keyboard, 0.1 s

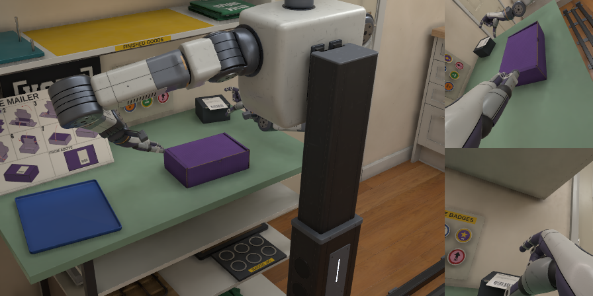R 24 825 1937, -72 41 56, -4 -83 55, 58, tips 15 -3 124, 15 95 125, 6 44 75, -10 40 66, -21 39 60. L -245 824 1418, 0 100 0, -49 0 -87, 29, tips 56 -104 74, 27 -143 97, 4 -153 102, -17 -143 100, -40 -121 88. Base. Camera 1766, 0 47 88, 100 0 0

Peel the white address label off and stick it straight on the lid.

R> a1 f3 w1 x11 index 0 -4 0
